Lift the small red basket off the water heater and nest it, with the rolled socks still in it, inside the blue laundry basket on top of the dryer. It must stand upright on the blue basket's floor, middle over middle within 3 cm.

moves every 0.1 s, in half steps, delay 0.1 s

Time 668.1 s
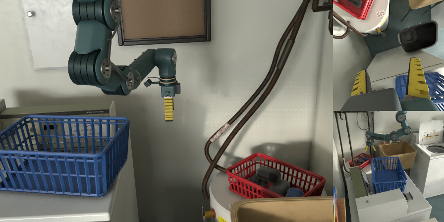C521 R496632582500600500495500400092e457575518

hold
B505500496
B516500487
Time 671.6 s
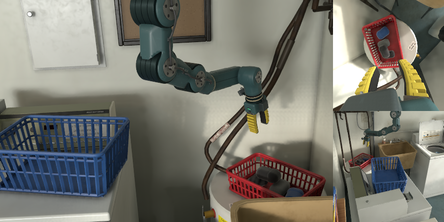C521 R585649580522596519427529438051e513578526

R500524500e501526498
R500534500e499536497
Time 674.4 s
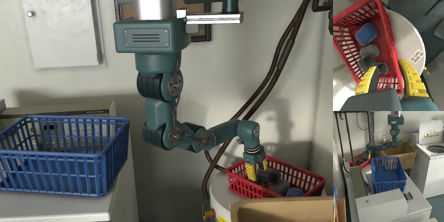C521 R585703580522596519427529438051e513631526

R500510500e497520497
Re500508500
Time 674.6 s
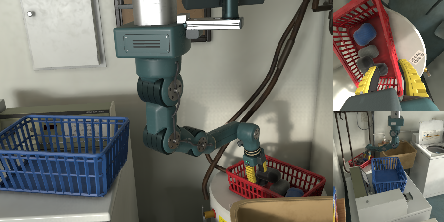C521 R585705580522596519427529438051e513634526

hold
hold
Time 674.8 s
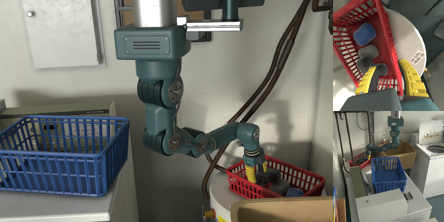C521 R585705580522596519427529438051e513635526

R502522501
R503544503
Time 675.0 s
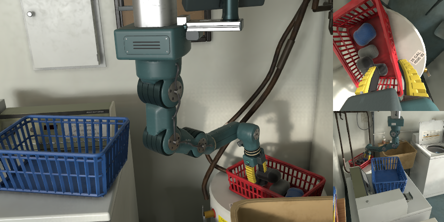C521 R585706580522596519427529438051e513635526

R503558503
R502562505
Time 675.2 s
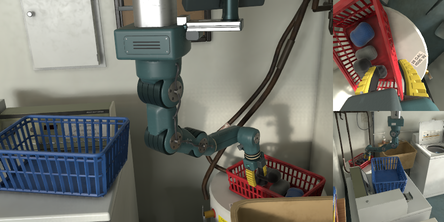C521 R586711581522596518427529438051e514636527

R501566503
R501566503
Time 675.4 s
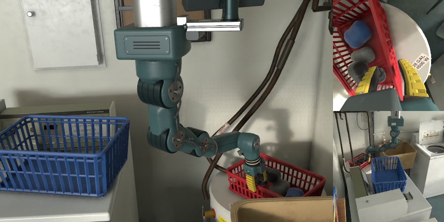C521 R586718581522596518427529438051e516637529

R502560501
R501550503
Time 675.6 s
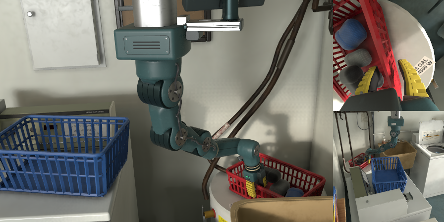C521 R586725581522596518427529438051e518637531

R502540501
R500530500
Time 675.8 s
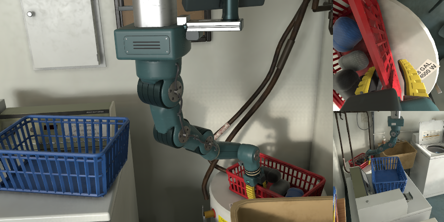C521 R586730581522596518427529438051e520637533

R500516500
hold
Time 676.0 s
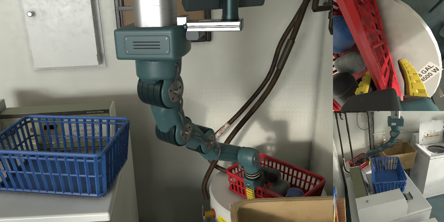C521 R586733581522596518427529438051e521637535

hold
hold
R500500500502500501460
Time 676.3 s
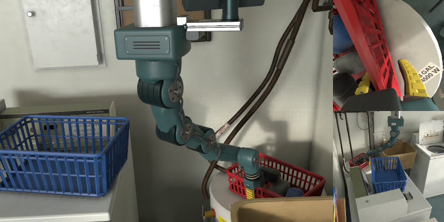C521 R586733581522596519427529438051e521637535

R500500500502500501460
R500500500500500500460
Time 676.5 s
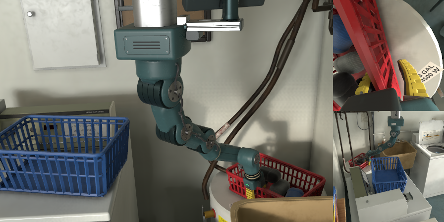C521 R586733582522596519427529439046e521637535

R500500500498500499460
hold
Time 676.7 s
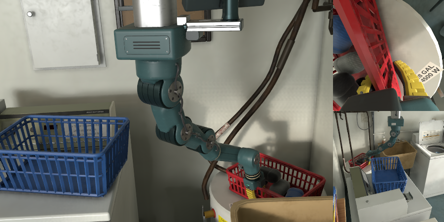C521 R586733582522596519427529438021e521637535

hold
hold
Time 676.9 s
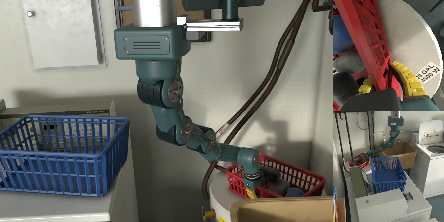C521 R586733582522596519427529438007e521637535

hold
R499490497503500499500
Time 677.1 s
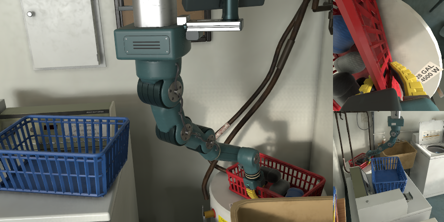C521 R586733581522596519427529438005e521637535

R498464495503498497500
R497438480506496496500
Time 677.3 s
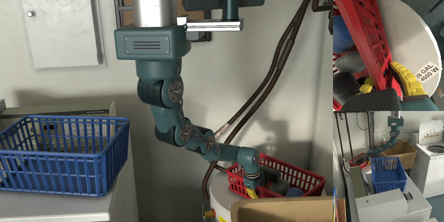C521 R586731581523595519427530438005e520638534

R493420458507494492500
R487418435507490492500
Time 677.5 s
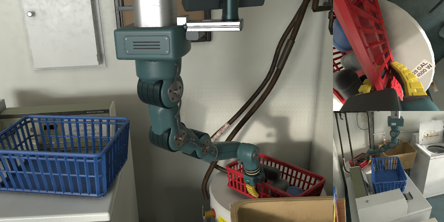C521 R585724578523595521429531437012e517639529

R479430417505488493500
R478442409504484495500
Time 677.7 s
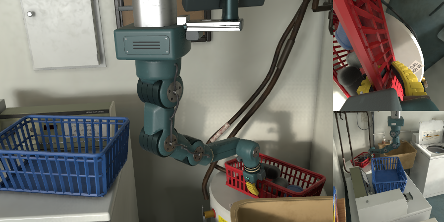C521 R583716570524594524432534435016e510640520

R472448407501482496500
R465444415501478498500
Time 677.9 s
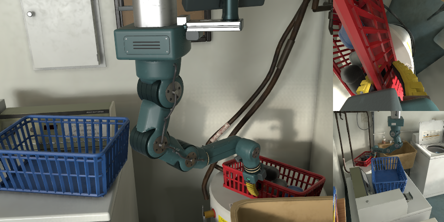C521 R580710560523594526436535431020e504640512

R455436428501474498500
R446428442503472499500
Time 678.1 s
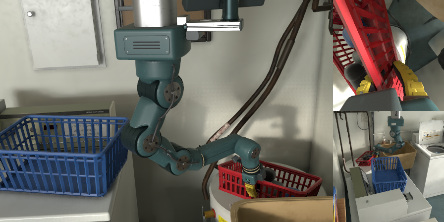C521 R576704551521594527442535426025e498639506

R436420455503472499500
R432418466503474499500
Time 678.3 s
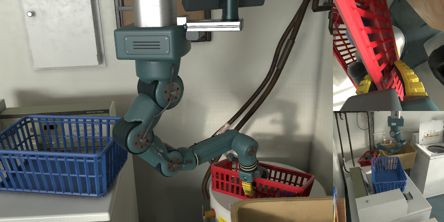C521 R569697545518594530450535421028e491637501

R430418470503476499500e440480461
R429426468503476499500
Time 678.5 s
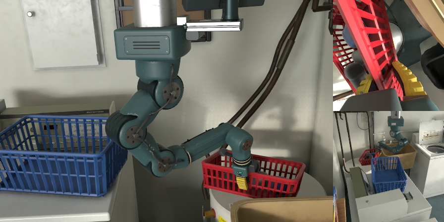C521 R562688542516594532458535416011e484634497

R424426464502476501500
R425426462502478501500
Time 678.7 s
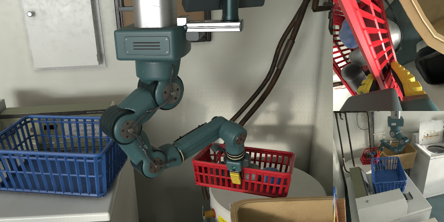C521 R554680538513594533465535413008e478632492

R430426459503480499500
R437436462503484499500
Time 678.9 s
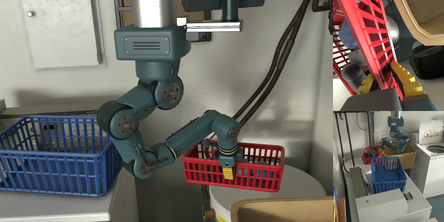C521 R546672534510594534472535411008e472631489

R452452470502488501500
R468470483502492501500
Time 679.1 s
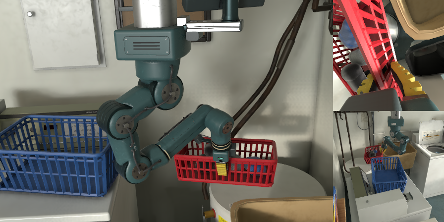C521 R539666530509594534477535409008e467632486

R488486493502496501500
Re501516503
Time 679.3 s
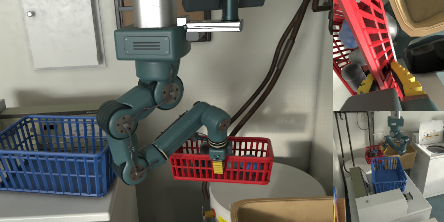C521 R536663528508594534479535409008e465633485

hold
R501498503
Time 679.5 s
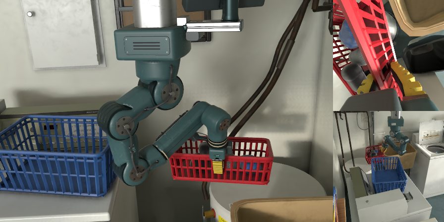C521 R537663528507594534479535408008e465634485

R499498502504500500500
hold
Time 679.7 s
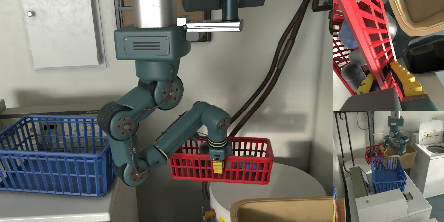C521 R536663528507594534479534408008e465634485

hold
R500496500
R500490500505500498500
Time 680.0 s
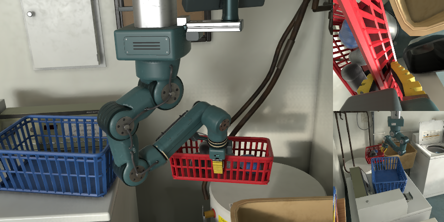C521 R537663528507594534479535409008e465634486

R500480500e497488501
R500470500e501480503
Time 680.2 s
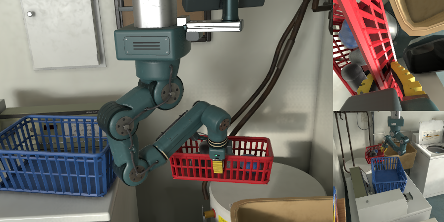C521 R537663528507593535480536409008e465634486

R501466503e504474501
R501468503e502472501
